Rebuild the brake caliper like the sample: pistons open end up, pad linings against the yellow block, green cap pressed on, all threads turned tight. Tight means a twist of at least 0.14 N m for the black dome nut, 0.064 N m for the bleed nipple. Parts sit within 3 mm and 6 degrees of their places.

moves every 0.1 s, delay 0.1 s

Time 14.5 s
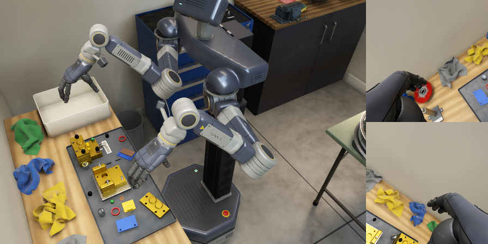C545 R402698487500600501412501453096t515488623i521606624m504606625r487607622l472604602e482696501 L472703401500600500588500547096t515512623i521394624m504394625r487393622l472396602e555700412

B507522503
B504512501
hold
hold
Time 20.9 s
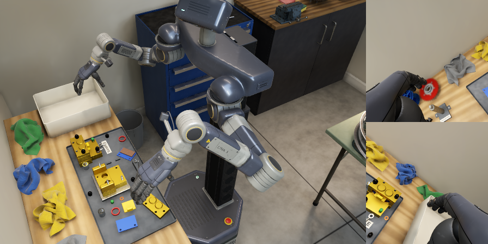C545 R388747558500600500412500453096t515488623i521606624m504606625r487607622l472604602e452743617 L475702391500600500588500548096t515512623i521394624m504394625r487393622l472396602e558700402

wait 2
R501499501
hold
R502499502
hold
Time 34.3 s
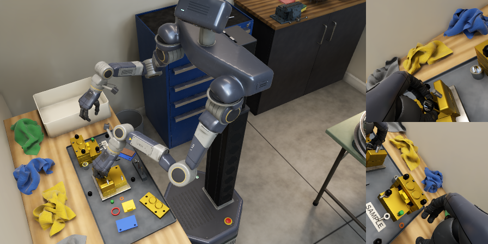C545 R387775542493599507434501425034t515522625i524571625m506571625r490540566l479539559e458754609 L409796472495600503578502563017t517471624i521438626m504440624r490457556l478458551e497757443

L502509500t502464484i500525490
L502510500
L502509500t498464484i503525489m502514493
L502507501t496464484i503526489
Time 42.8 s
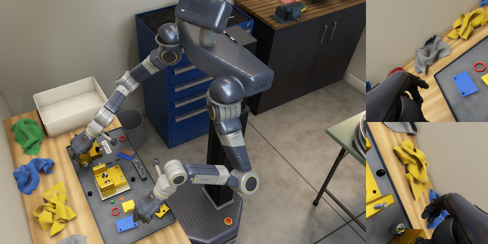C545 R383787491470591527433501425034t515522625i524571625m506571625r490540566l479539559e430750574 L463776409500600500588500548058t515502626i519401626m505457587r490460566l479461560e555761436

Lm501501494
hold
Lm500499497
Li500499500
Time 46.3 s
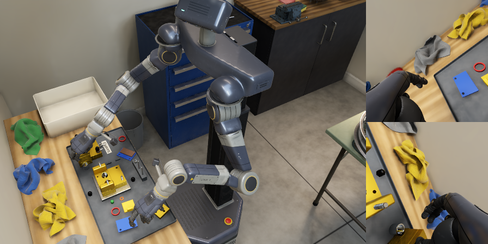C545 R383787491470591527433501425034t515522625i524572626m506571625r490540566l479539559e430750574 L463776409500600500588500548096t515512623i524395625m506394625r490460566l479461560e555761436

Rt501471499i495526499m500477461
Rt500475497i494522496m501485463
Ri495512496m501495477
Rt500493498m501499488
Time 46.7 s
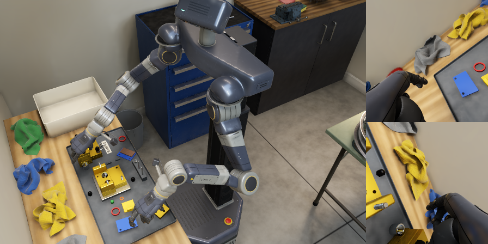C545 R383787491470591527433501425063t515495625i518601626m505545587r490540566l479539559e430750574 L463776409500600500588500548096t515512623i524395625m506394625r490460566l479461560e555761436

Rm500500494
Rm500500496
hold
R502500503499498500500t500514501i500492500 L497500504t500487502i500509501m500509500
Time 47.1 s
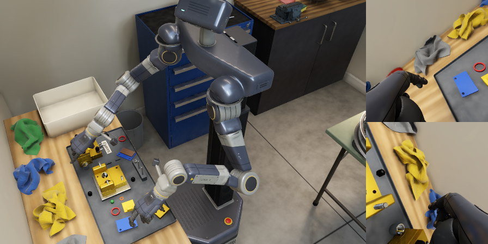C545 R383787491470591527433501425070t515488623i515601625m506544575r490540566l479539559e430750574 L463776409500600500588500548096t515512623i524395625m506394625r490460566l479461560e555761436

R505502507499494499500t500517500i499489501 L492500509t500483501i500512501m500512500
R510504514498489498500t500517496i500489500 L485500518501500500500t500485501i500512500m500512500
R515506521497484496500t500512489i500490491 L477500526502499501500t500490499i500510499m500512500
R519509528497479494500t501512484i500490487e519502543 L469500534502498501500t500487500i500511500m500512500e473501491
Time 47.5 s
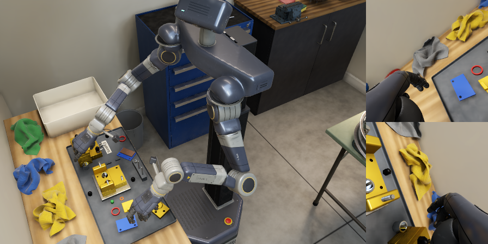C545 R385788494469592523441500420049t515504623i515591626m506543574r490540566l479539559e433752579 L459777413500600501588500548076t515497624i523407626m506405625r490460566l479461560e551761435

R523512533497473493500t500505491i501490483e519494551 L463500540502497501500t500486500i500513500m500512500e467499489
R526513537497470491500t500506492i500497492 L461501542502497502500t500493500i500513500m500512500e462498491
R527513538498469490500i501497494 L461501542502498502500t500497500i500505500m500510500e459497493
R527514539499468490500t500503499i500499501 L460501542503498502500t500498500i500505500m500505500e457496495
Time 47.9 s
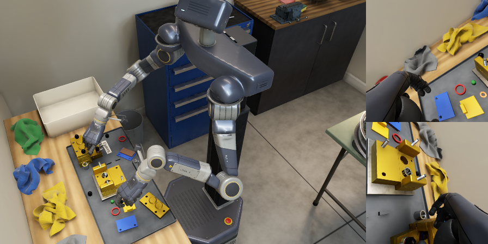C545 R395793507473596507476501403032t516514610i516579610m506543574r490540566l479539559e442750601 L444777429498600504586500551049t515484624i523421625m506419625r490460566l479461560e537761431

R527515539500468490500t500508499i501491498m500500497r500500498l500500498e506479527 L460501542503497502500m500503500e455494498
R526514537502469490500t500502499i500499499m500501500r500500501l501500500e505488516 L461501542502497502500t500501500i501500500m500501500e454492501
R526513535503469490500t501507497i501494497m500500498r500500498l500500499 L461501542502498503500t501493499i500504499m500505499r500500499l500500499e454490504
R525512532503471491500t500496499i500504499m500500502r500500501l500500501 L461501542503498503500t500498500i500501500m500501500r500501500l501500500e455489509
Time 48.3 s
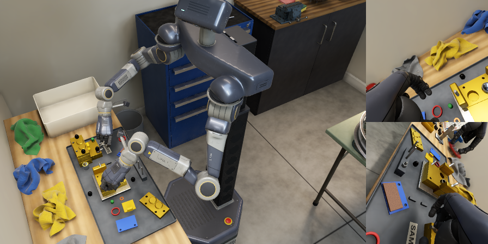C545 R407800523486599497523501403023t516521607i516573608m506544573r490540565l479539558e446741614 L425778448496600508584500555042t515483624i524425625m506425625r490460566l479461560e517758430

R521510528503476492500 L461501542503498502500t501491499i499505500m500503499r500500499l500500499e455487513
R516508521504482494500t500495501 L462501542503498502500t500501501i500499501m500498501r500500501l500500501e456486517
R511505514503487497500 L462500542503498503500t500502500e458485521
R506502508502492498500 L462501542502498503500e460484525
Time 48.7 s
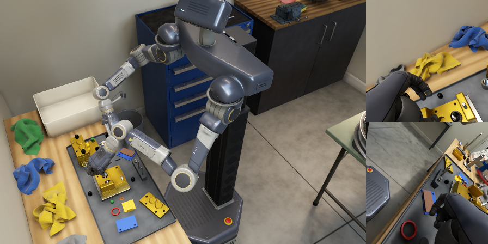C545 R417805535498600498557499418028t516518606i516577607m506543574r490540566l478539559e444738615 L407779467493599511582499558034t516477624i523428625m506428625r490460566l479461559e497752436

R503500503 L462501541502497503500e462482529
L464503538502498502500e467483530
L469507534502498502500e473485530
L477509525502498502500
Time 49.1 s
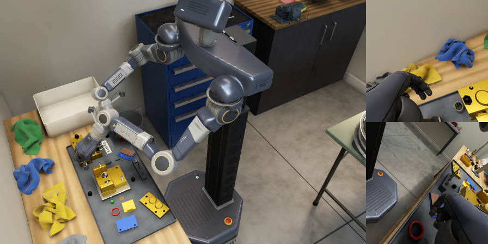C545 R418805537500600500562500422028t516517606i516577607m506544574r490540566l478539559e443738615 L390780485489598514579500561040t515481624i524426626m506426626r490460567l478461560e480744448

L487510514
L495509505
hold
hold
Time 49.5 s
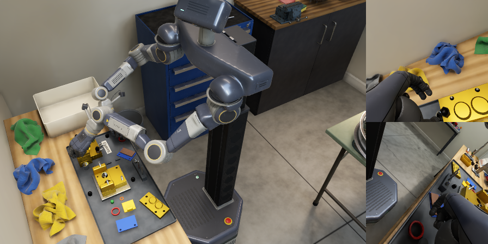C545 R418805537500600500562500422028t516517606i516577607m506544575r490540566l478539559e443738615 L382784493488598516578500562040t515481624i524426626m506426626r490460567l478461560e475742456

hold
hold
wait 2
L502499499
hold
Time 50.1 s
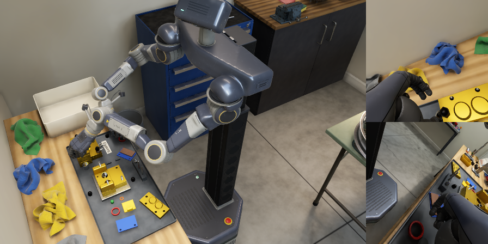C545 R418805537500600500562500422028t516517606i516577607m506544575r490540566l478539559e443738615 L382784493487598516578500562040t515481624i524426626m506426626r490460567l478461560e475742456

hold
hold
L502508499
L502519498
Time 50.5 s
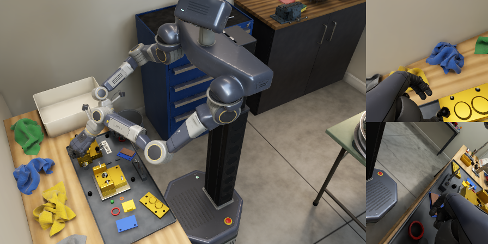C545 R418805537500600500562500422028t516517606i516577607m506544575r490540566l478539559e443738615 L382785493487598516578500562040t515481624i524426626m506426626r490460567l478461560e475742456

L502530497501500501500
L502536497
L502534498
L502527499
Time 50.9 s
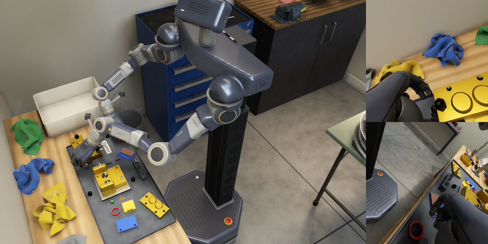C545 R418805537500600500562500422028t516517606i516577607m506544574r490540566l478539559e443738615 L383799492487598517578500562040t515481624i524426626m506426626r490460567l478461560e477746457

L502519500
L501511499
L501504499
hold
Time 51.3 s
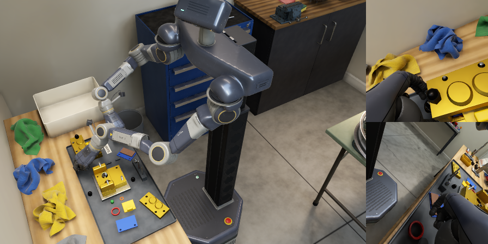C545 R418805537500600500562500422028t516517606i516577607m506544575r490540566l478539559e443738615 L383806492487598516578500562040t515481624i524426626m506426626r490460567l478461560e479748459

hold
Lt500496501i500506500m500505500
Lt500495501m500506500
Lt500495500i500507499
Lt500494500i500507500m500506500
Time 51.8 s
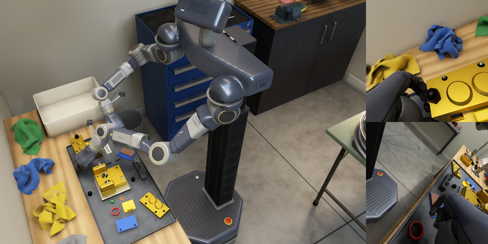C545 R418805537500600500562500422028t516517606i516577607m506544575r490540566l478539559e443738615 L383806492487598516578500562031t515477625i524431626m506430626r490460567l478461560e479748459

Lt500494500i500506500m500506500
Lt500495500i500505500m500506500
Lt500499500i500502500m500506500
Lt500497499i500503499m500501499
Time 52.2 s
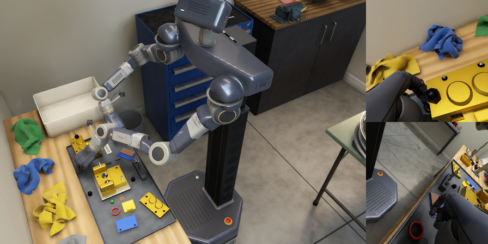C545 R418805537500600500562500422028t516517606i516577607m506544575r490540566l478539559e443738615 L383806492487598516578500562022t515473625i524436626m506436626r490460567l478461560e479748459

Lt501486496i499507498m500505497r500500498l501500498
Lt502476492i498512496m500509495r500500497l501500497
Le497496498
L501493499r500500497l501500497
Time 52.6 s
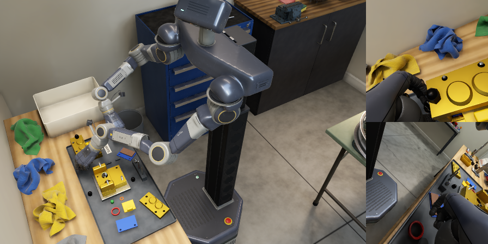C545 R418805537500600500562500422028t516517606i516577607m506544574r490540566l478539559e443738615 L383806492487598517578500562019t515471624i524437626m507437625r490460564l479461558e479748459

L501486499i498512496m499510496r500500497
L502478499l501499497
L503472498500501500500t503477493i498513496m499511496r500500497
L505468496500503500500t504475491i497514495m499512495l500500498
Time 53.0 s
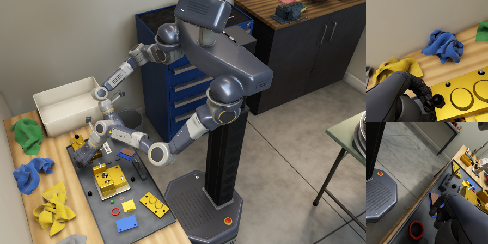C545 R418805537500600500562500422028t516517606i516577607m506544575r490540566l478539559e443738615 L383799492487598517578500562018t515471624i524437626m506437625r490460561l479460555e478746457

L508468493500504500500t504472489i497516494m499513494r500499497l500500498
L512469490500507500500l500500498
L517470486500510500500r500499498
L525473478500515500500e520504468
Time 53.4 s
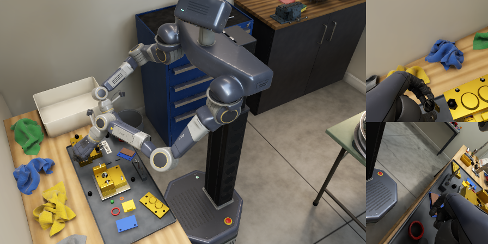C545 R418805537500600500562500422028t516517606i516577607m506544575r490540566l478539559e443738615 L387786488488598517584500555017t515470624i524438626m505438625r490459558l479460553e480746451

L532477471500520500500t504473490r500499498l500499499e530506462
L538482465500524499500e538509463
L540487464500525499500e541509467
L535497469500522500500r499499499l500499499e539508475
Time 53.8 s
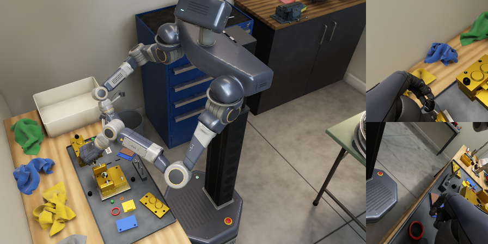C545 R418805537500600500562500422028t516517606i516577607m506544575r490540566l478539559e443738615 L401776475494598520596500526018t515470624i524438626m505438625r490458557l479459551e493749435

L529507475501519500500
R501500500 L521516481501514499500
L513522487500509500500
L508526493500505500500
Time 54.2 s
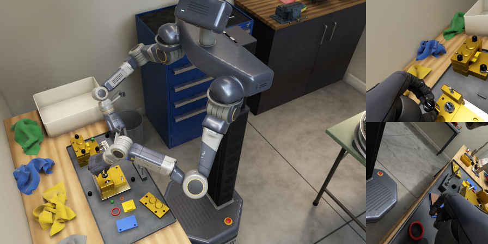C545 R418805537500600500562500422028t516517606i516577607m506544575r490540566l478539559e443738615 L412781465500598521600500501018t515470624i524438626m505438625r490458556l478458551e508753428

L506526496500503499500
L504522498
L502517499
L501509499
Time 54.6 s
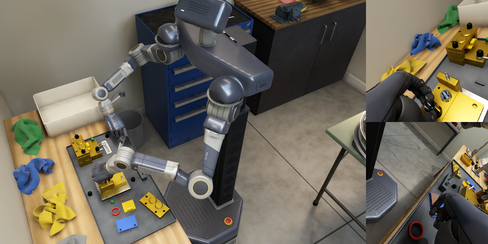C545 R418805537500600500562500422028t516517606i516577607m506544575r490540566l478539559e443738615 L414792463501598521600499497018t515470624i524438626m505438625r490458556l478458551e514757430

hold
hold
hold
R502506501 L502501501499500503500
R502513502 L502504502498499505500
